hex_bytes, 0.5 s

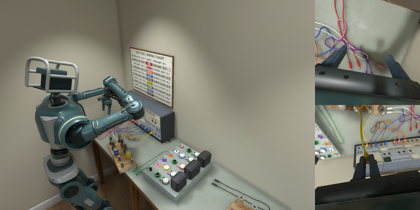R -253 584 1186, 27 92 28, -72 0 69, 10. L -491 821 1551, -16 98 -14, -65 0 76, 98. Base. Camera 1779, -1 44 90, 100 2 0

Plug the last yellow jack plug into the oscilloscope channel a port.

800800800800800800FF68008008008008008001B491D8848A7
